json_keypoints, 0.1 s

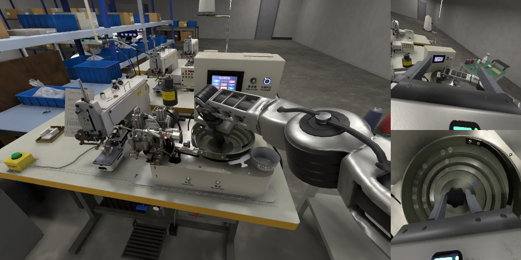R 647 2 889, 42 -22 -88, -46 -89 0, 44. L 330 208 1326, 81 -58 -7, -57 -81 10, 110. Camera 128 14 1262, 82 13 -56, 16 -99 0
{"right": {"points": [596.7, 28.2, 994.7, 661.6, 30.8, 888.9, 632.3, -25.9, 888.8]}, "left": {"points": [233.2, 277.3, 1334.6, 293.2, 154.7, 1332.5, 367.8, 260.4, 1319.1]}}

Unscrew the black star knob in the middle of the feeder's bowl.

{"right": {"points": [592.2, 18.3, 994.7, 654.0, 28.2, 888.8, 638.7, -23.5, 888.8]}, "left": {"points": [233.2, 277.6, 1334.5, 293.2, 155.1, 1332.4, 367.8, 260.7, 1319.1]}}
